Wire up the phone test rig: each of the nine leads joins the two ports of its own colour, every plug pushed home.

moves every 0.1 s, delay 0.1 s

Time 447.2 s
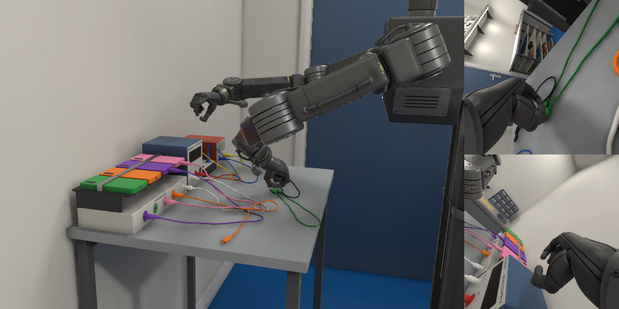C513 R473550601453577458461439431006t515526590i515553592m506536562r491534555l482533550e574523634 L532596571493591542403503477000t514460591i515451593m505464562r492466555l482467550e522530481

Lt500503500i501506499
Lt500501499i500503498
Lt501499498i501503497m500500499r500500499l500500499
Lt501497498i501503498r500500498
L501500500t500499499i500502499
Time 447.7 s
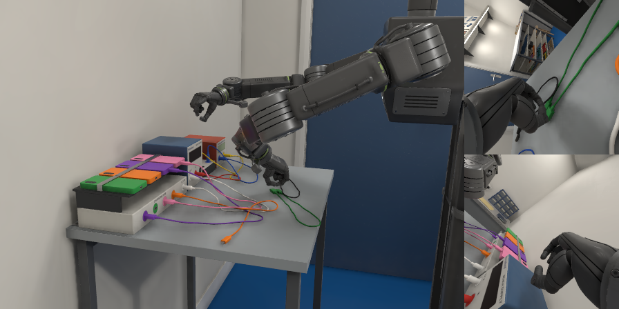C513 R473550601453577458461439431006t515526590i515553592m506536562r491534555l482533550e574523634 L532596571493591542403503477000t515463590i516454592m506464561r492466554l482467550e522530481

L500500503t500507500i499496499r501500500
L500502507500499500500t499514500i498491499m500500501r500500501
L499503511500498500500t500515501i499490499r500500502l500500501
L499504514500497500500i499492500
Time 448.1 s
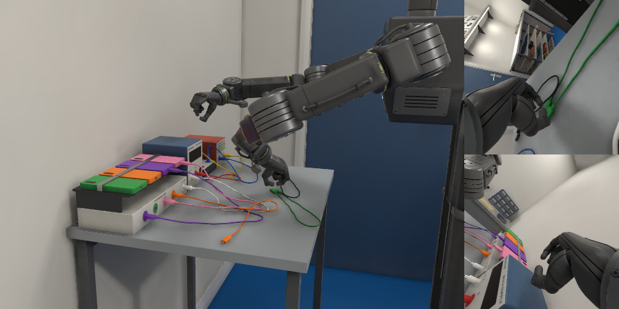C513 R473551601453577458461439431006t515526590i515553592m506536562r491534555l482533550e574523634 L531597573493591541403504476006t514474591i515446591m506464562r492466555l482467550e522530483

L498504515t500505500
L499504516501497500500
L498505515
L499507512500498501500
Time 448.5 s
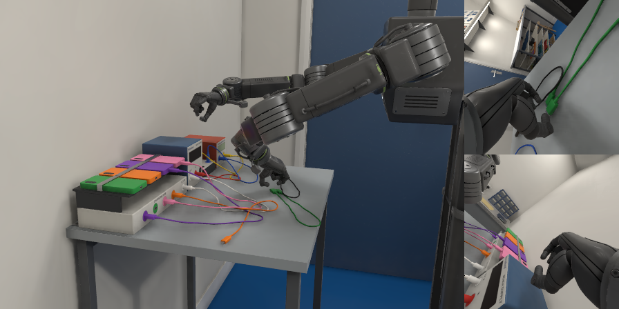C513 R473551601453577458461439431006t515526590i515553592m506536562r491534555l482533550e574523634 L530598579492591542404504473013t514479591i514442591m506464562r492466556l482467550e523532488

L500510507
L501511503500499501500
L501510501
L501507500
